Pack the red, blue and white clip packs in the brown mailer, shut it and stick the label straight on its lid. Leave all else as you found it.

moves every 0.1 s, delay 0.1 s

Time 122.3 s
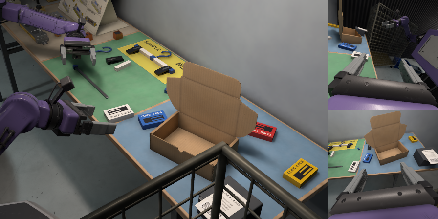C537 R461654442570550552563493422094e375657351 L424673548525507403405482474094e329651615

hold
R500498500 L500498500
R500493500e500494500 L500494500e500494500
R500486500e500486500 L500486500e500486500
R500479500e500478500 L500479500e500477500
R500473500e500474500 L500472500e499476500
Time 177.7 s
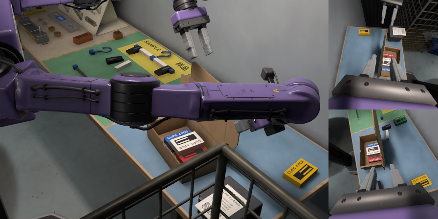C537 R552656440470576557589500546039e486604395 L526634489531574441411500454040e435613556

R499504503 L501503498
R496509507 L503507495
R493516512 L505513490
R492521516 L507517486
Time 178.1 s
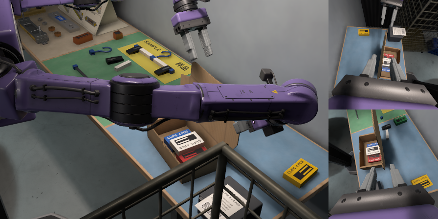C537 R551658441470576557589500546039e486604395 L526635488531574441411500454040e435613556

R491524519 L508520484
R490525519 L508520483
R491522516 L508520484
R493516512 L507519484
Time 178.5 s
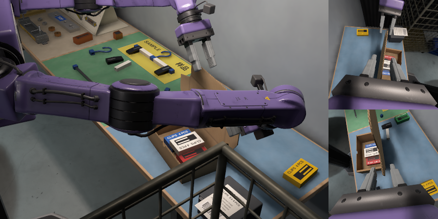C537 R548666447470576557589500546039e485606393 L529642483530574441411499454040e437615551

R496509507 L506517486
L505513490
L503508494
hold
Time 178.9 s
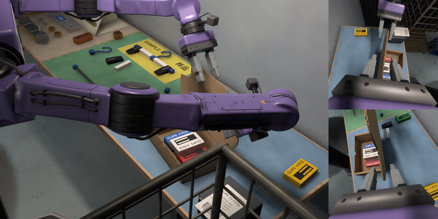C537 R546669450470576557589500546039e485608393 L531647478531574441411499454040e438617546

hold
R500500500500500500466 L499499501500500499466
hold
hold
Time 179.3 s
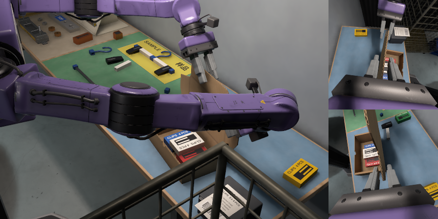C537 R546669450470576557589500546009e485608393 L531648478531574441411500454012e439617545

L500500500
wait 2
L499500499502500497500
L498500499504500493500
L496500498507500487500e493509516
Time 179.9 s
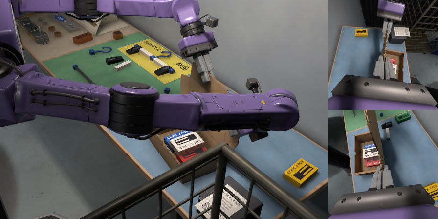C537 R547669450470576557589500546006e485608393 L531648478532574441411502454006e438618546

R499500501 L495501497509500482500
L493502497510500480500
L493502497511500479500
L494503496511500479500
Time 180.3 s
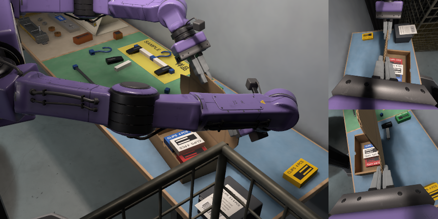C537 R546669450470576557589500546006e485608393 L529648477547572449414524455006e436621552

L495503496511500478500
L495504497511500478500
L495505497511500478500
L496506498511500478500
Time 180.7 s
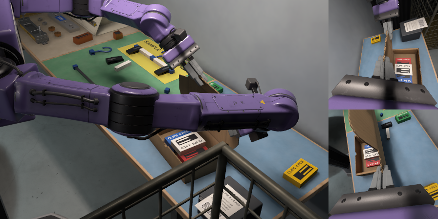C537 R546669450470576557589500546006e485608393 L527649476564564459424551460006e433622557

L496507498510500478500e493513507
L496507498510500479500e493518504
L497508498510500479500
L497508498511500479500
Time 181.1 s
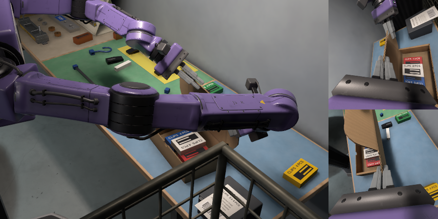C537 R546669450470576557589500546006e485608393 L525650475579551466439573468006e431625560

L498508499511500478500
L498508499511500478500
L499509500510500478500
L499509500510500479500
